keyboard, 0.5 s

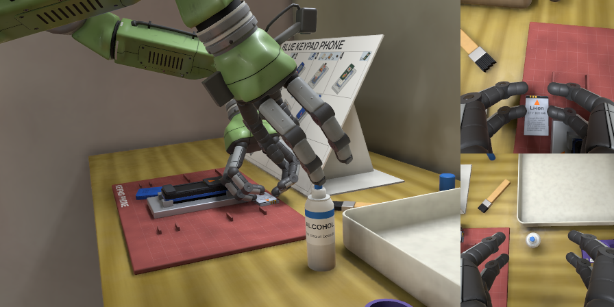R 76 127 533, 47 87 15, 30 0 -95, 89, tips 18 -53 146, 18 52 146, -18 52 146, -18 -53 147. L 45 253 764, 19 85 -49, -93 0 -36, 23, tips 18 20 130, 18 -19 130, -18 -22 131, -18 22 131. Camera 275, -2 22 97, 100 8 0

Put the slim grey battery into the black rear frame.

L> a5 r35 w2 q5 middle 0 2 -1 ring 0 -2 -1
